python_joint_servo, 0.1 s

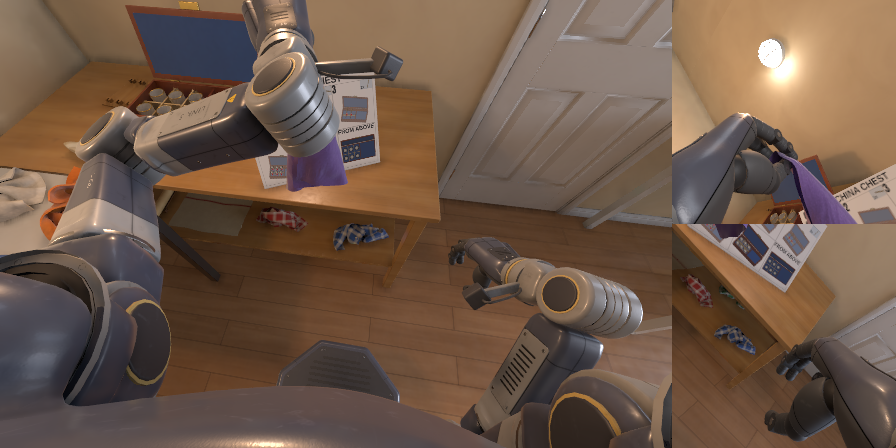R joints 7 -8 11 140 21 -100 -23, 326 -213 969, 0 0 -100, 97 26 0, 46, tips 14 16 124, 24 77 125, 7 77 125, -10 40 66, -21 39 60. L joints 26 83 -66 119 -2 -111 70, 530 145 1282, 74 20 -64, -58 -28 -76, 0, tips 16 -52 120, 26 -57 126, 4 -46 121, -10 -43 56, -22 -41 51. Torso joints 631. Base. Head 9 59. Camera 97 14 1477, 51 8 -85, 16 -99 0
right.servo_j([0.124, -0.131, 0.198, 2.446, 0.364, -1.737, -0.405])
right.gripper.move(0.046)
right.move_thumb(0.014, 0.016, 0.124)
right.move_index(0.024, 0.077, 0.125)
right.move_middle(0.007, 0.077, 0.125)
right.move_ring(-0.010, 0.040, 0.066)
right.move_little(-0.021, 0.039, 0.060)
left.servo_j([0.450, 1.442, -1.160, 2.077, -0.029, -1.942, 1.228])
left.gripper.move(0.000)
left.move_thumb(0.016, -0.052, 0.120)
left.move_index(0.026, -0.057, 0.126)
left.move_middle(0.004, -0.046, 0.121)
left.move_ring(-0.010, -0.043, 0.056)
left.move_little(-0.022, -0.041, 0.051)
torso.move(0.631)
base.move(0.000, 0.000, 0.000)
head.move(0.157, 1.024)

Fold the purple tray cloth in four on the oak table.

right.servo_j([0.121, -0.130, 0.195, 2.446, 0.360, -1.738, -0.401])
right.move_thumb(0.015, 0.017, 0.124)
right.move_index(0.024, 0.076, 0.125)
left.servo_j([0.454, 1.441, -1.160, 2.077, -0.029, -1.939, 1.228])
left.move_thumb(0.019, -0.069, 0.111)
left.move_index(0.021, -0.041, 0.118)
left.move_middle(0.005, -0.042, 0.118)
left.move_ring(-0.011, -0.043, 0.056)
left.move_little(-0.021, -0.041, 0.051)
base.move(0.000, 0.002, 0.001)
